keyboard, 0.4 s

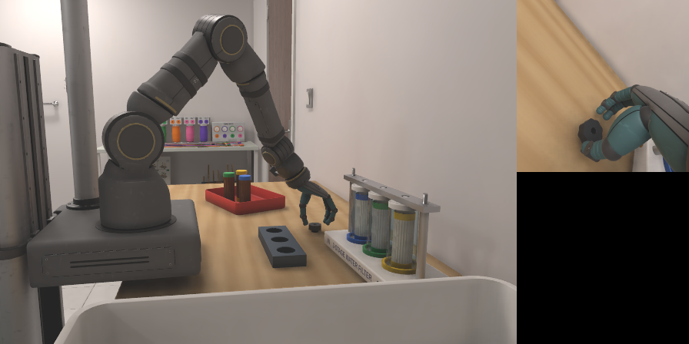R 149 299 1053, 0 100 0, 98 0 18, 43, tips 13 12 104, 20 67 105, 5 68 105. Base. Camera 328, 0 16 99, 100 0 0

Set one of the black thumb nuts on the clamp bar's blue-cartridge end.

> f5 x1 thumb 0 -3 0 index 0 -1 0 middle 0 -2 0
